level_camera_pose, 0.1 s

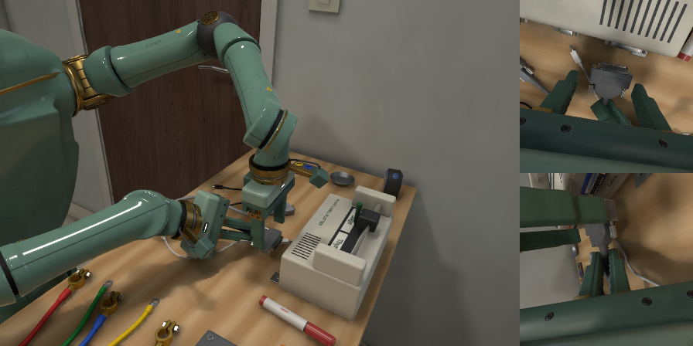R 0 452 562, 80 45 39, -26 86 -45, 9. L 41 429 543, 6 100 6, -49 8 -87, 70. Camera 1301, 3 49 87, 100 -5 0
R500613391580545539474586455009 L510607386506600506451508413070

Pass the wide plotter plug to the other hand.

R500613391580545539474586455000 L510611385506599511452513413070
